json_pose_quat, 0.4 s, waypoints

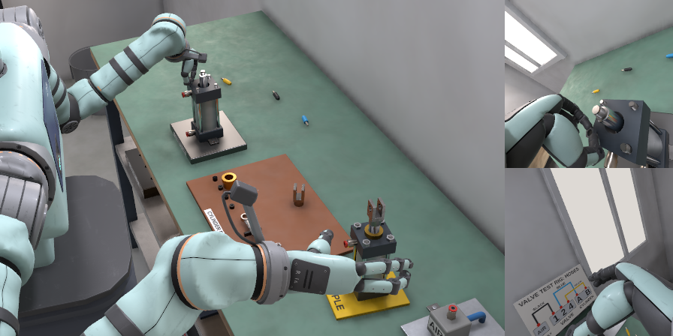R 410 -418 491, 72 57 -39, 63 -77 4, 81, tips 13 -10 103, 18 89 104, 3 90 105. L 359 535 166, 0 0 -100, -43 -90 0, 4, tips 15 -27 91, 15 -48 92, 5 -38 53. Base. Camera 161 -938 1066, 18 76 -62, 97 -25 -3
{"right": {"position": [0.410, -0.418, 0.491], "rotation": [0.170, -0.781, -0.290, -0.527], "gripper": 0.081, "thumb": [0.013, -0.010, 0.103], "index": [0.018, 0.089, 0.104], "middle": [0.003, 0.090, 0.105]}, "left": {"position": [0.359, 0.535, 0.166], "rotation": [0.001, 0.975, -0.220, 0.000], "gripper": 0.004, "thumb": [0.015, -0.027, 0.091], "index": [0.015, -0.048, 0.092], "middle": [0.005, -0.038, 0.053]}, "base": [0.000, 0.000, 0.000]}

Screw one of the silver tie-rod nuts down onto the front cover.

{"right": {"position": [0.411, -0.418, 0.491], "rotation": [0.169, -0.781, -0.290, -0.527]}, "left": {"position": [0.359, 0.535, 0.165], "rotation": [0.001, 0.975, -0.220, 0.002], "gripper": 0.009, "thumb": [0.016, -0.023, 0.091], "index": [0.015, -0.052, 0.092], "middle": [0.005, -0.038, 0.057]}}
